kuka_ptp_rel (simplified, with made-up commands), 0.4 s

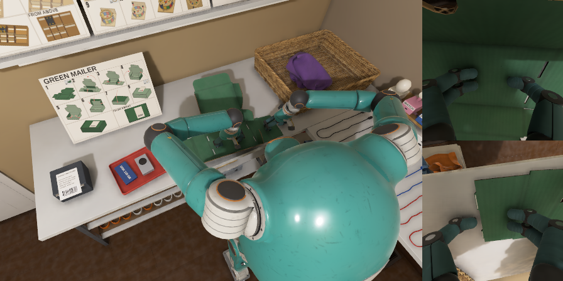R joints 50 62 -58 113 58 -70 -28, 430 -213 3, 21 12 -97, -1 99 13, 47, tips 0 -33 128, 12 31 130, -12 31 131. L joints 79 36 -85 102 62 -72 -3, 421 33 4, 16 -5 -99, 2 100 -5, 45, tips 0 31 129, 12 -31 130, -12 -31 130. Torso joints 476. Base. Camera -120 346 936, 52 -22 -83, -37 -93 2

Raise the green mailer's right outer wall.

R: PTP_REL {A1 0.99, A2 -2.65, A3 -0.62, A4 -0.22, A5 -1.42, A6 -1.61, A7 1.97}
R: GRIP(36.4)
L: PTP_REL {A1 0.01, A2 0.11, A3 0.03, A4 0.04, A5 0.02, A6 0.04, A7 -0.06}
L: GRIP(51.2)
